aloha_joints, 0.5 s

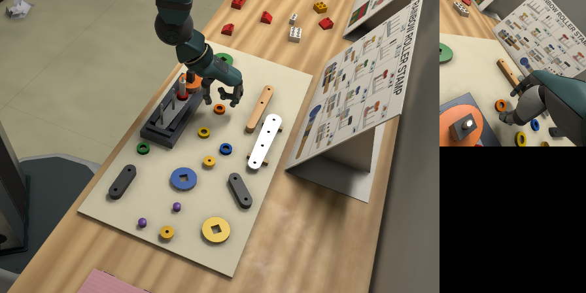R joints 17 79 102 -38 0, 528 -127 48, 0 0 -100, 96 -29 -1, 26, tips 15 18 125, 15 75 125, 6 43 74. Torso joints 858. Base. Camera 289 -805 763, 22 59 -78, 97 -24 10
[0.295, 1.374, 1.782, -0.655, 0.000, 0.27, 0.015, 0.018, 0.125, 0.015, 0.075, 0.125, 0.006, 0.043, 0.074, 0.858, 0.000, 0.000, 0.000]

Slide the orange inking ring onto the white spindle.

[0.286, 1.441, 1.719, -0.660, 0.000, 0.14, 0.015, 0.028, 0.125, 0.015, 0.068, 0.125, 0.006, 0.043, 0.074, 0.858, 0.000, 0.000, 0.000]
